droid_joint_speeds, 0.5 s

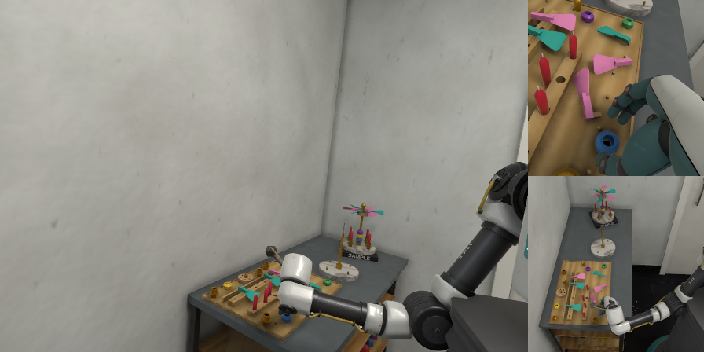R joints 21 -4 74 -46 -98 125, 478 -335 54, 32 -20 -93, -52 -85 0, 42, tips 15 19 124, 24 75 125, 6 75 126, -10 40 66, -22 39 59. Torso joints 456. Base. Camera 412 538 545, 20 -97 -12, -97 -21 9

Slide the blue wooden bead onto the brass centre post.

[-0.02, 0.01, -0.12, 0.02, 0.10, 0.10, 0.63, 0.000, 0.007, 0.000, 0.000, -0.003, 0.000, 0.000, -0.007, -0.002, 0.000, 0.002, 0.001, 0.000, 0.000, 0.000, 0.000, 0.000, 0.000, 0.000]
